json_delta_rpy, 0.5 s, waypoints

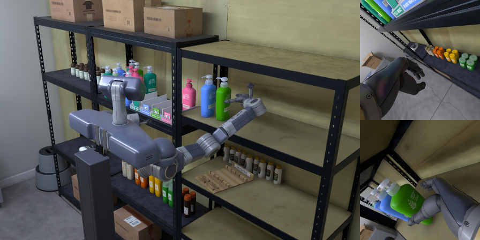R 708 -41 534, -16 96 -22, 99 16 0, 96, tips 15 -12 123, 21 106 124, 4 106 125, -12 107 121, -29 104 102. L 422 481 190, 3 5 -100, -44 -90 -6, 12, tips 15 -33 124, 24 -60 125, 6 -60 125, -10 -40 66, -21 -39 60. Base. Camera -727 -1216 1139, 62 69 -37, 74 -67 0

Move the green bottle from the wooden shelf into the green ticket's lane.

{"right": {"position": {"x": -7.4, "y": 52.4, "z": -0.1}, "thumb": {"thumb_x": 0.2, "thumb_y": 0.0, "thumb_z": 0.3}, "index": {"index_x": -0.1, "index_y": 0.0, "index_z": 0.0}, "middle": {"middle_x": 0.0, "middle_y": -0.2, "middle_z": 0.0}, "ring": {"ring_x": 0.1, "ring_y": -0.2, "ring_z": 0.0}, "little": {"little_x": 0.1, "little_y": 0.0, "little_z": 0.1}}, "left": {"position": {"x": 0.0, "y": 0.4, "z": -0.2}, "rotation": {"roll": 0.1, "pitch": 0.0, "yaw": 0.0}, "thumb": {"thumb_x": 0.0, "thumb_y": -0.3, "thumb_z": 0.1}, "index": {"index_x": 0.0, "index_y": 0.6, "index_z": 0.1}, "middle": {"middle_x": 0.0, "middle_y": -0.2, "middle_z": 0.1}, "ring": {"ring_x": -0.1, "ring_y": -0.7, "ring_z": -0.6}, "little": {"little_x": 0.4, "little_y": -0.1, "little_z": -0.5}}}
